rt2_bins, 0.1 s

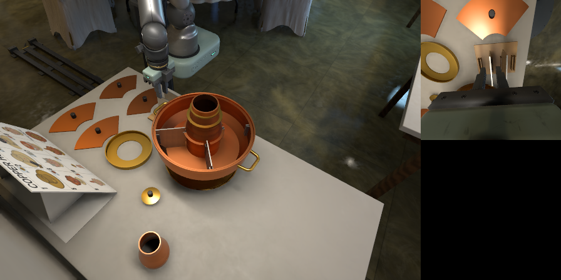R 194 -310 827, 0 0 -100, -1 100 0, 22. Base. Camera 709 -803 1456, -31 53 -79, 82 57 6

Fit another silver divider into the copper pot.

0 128 128 121 128 128 128 204 128 128 128
